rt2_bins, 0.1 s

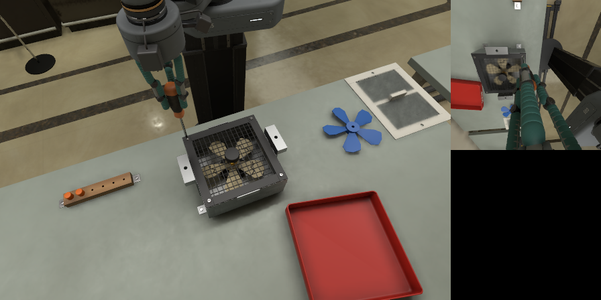R 406 -134 256, 0 0 -100, -58 -81 0, 31. Base. Camera 807 -63 687, -50 4 -86, 15 99 -4

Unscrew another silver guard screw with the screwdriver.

0 128 129 128 129 127 82 212 128 128 128
